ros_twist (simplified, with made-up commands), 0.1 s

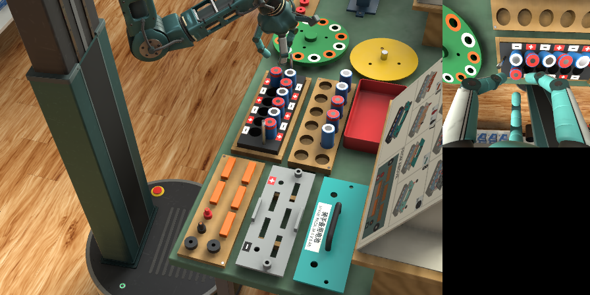R 363 181 133, 0 2 -100, -57 -82 -2, 39, tips 0 -28 153, 24 14 153, -24 14 153. Base. Camera 563 -1014 1114, -21 64 -74, 97 22 -8

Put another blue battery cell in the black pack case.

twist: {linear: {x: 0.163, y: -0.030, z: 0.004}, angular: {x: -0.05, y: 0.00, z: 0.00}}
gripper: {position: 0.040}
thumb: {thumb_x: 0.000, thumb_y: 0.000, thumb_z: 0.000}
index: {index_x: 0.009, index_y: 0.011, index_z: 0.001}
middle: {middle_x: 0.000, middle_y: 0.000, middle_z: 0.000}
cmd_vel: {linear: {x: 0.000, y: 0.000}, angular: {z: 0.00}}
